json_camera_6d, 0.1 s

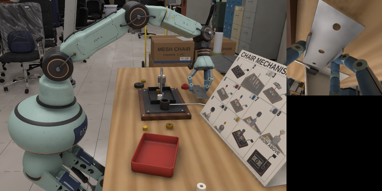R 286 -33 1127, 2 100 -5, 100 -1 6, 35, tips 0 -63 146, 6 4 147, -4 5 146. Base. Camera 1304, 0 -92 -39
{"arm": {"position": [0.286, -0.033, 1.127], "rotation": [-0.055, 0.046, 0.997, 0.998, -0.015, 0.056], "gripper": 0.035, "thumb": [0.000, -0.063, 0.146], "index": [0.006, 0.004, 0.147], "middle": [-0.004, 0.005, 0.146]}, "base": [0.000, 0.000, 0.000]}

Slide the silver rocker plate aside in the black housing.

{"arm": {"position": [0.289, -0.006, 1.139], "rotation": [-0.057, 0.046, 0.997, 0.998, -0.023, 0.058], "gripper": 0.040, "thumb": [0.000, -0.034, 0.144], "index": [-0.022, -0.013, 0.122], "middle": [0.022, -0.013, 0.122]}, "base": [0.000, 0.000, 0.000]}
